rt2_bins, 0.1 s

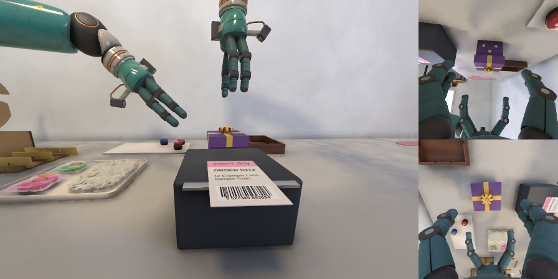R 510 -137 186, 0 0 -100, -99 10 0, 112, tips 0 -65 146, 12 64 147, -12 63 147. L 524 -16 124, -8 -73 -68, 100 -10 -1, 121, tips 0 70 146, 12 -69 146, -12 -68 147. Base. Camera 179 -19 138, 96 -19 -21, -20 -98 0

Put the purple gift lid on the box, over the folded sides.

1 128 128 128 128 128 128 29 128 128 128 128 128 128 128 128 128 128 128 128 128 128 128 10 128 128 128 128 128 128 128 128 128 128 128 128
